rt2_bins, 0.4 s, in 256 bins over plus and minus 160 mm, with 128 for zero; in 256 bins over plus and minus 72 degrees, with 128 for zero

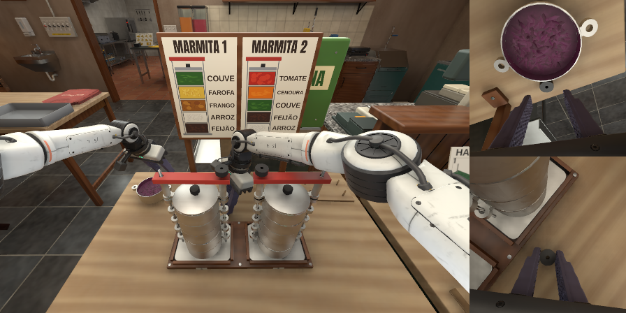R 548 27 29, -12 22 -97, 87 50 1, 27. L 713 289 55, 40 -11 -91, 26 97 0, 55. Base. Head 0 37. Camera 157 0 546, 80 0 -61, 0 -100 0

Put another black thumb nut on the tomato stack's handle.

0 128 127 194 128 128 128 222 128 128 128 128 128 128 144 128 128 128 128 128
